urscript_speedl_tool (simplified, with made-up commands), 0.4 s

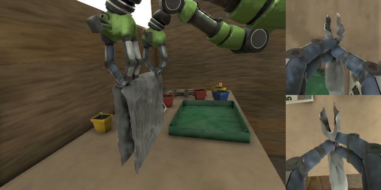R 45 43 611, 0 100 0, 93 0 -37, 0, tips 0 -8 146, 12 10 147, -12 9 147. L -50 43 374, 0 100 0, -85 0 53, 0, tips 0 5 145, 12 -5 146, -12 -7 147. Base. Camera 356, -2 22 98, 100 9 0

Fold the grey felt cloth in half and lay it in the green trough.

right: speedl(in_tool([-0.004, -0.001, 0.001, 0.00, 0.00, 0.00]), a=5)
right: rq_move(254)
right: set_thumb([0.000, 0.000, 0.000])
right: set_index([0.000, 0.000, 0.000])
right: set_middle([0.000, 0.000, 0.000])
left: speedl(in_tool([0.003, 0.000, 0.002, 0.00, 0.00, 0.00]), a=5)
left: rq_move(255)
left: set_thumb([0.000, 0.000, 0.000])
left: set_index([0.000, 0.000, 0.000])
left: set_middle([0.000, 0.000, 0.000])
set_base([-0.032, -0.080, 0.000])
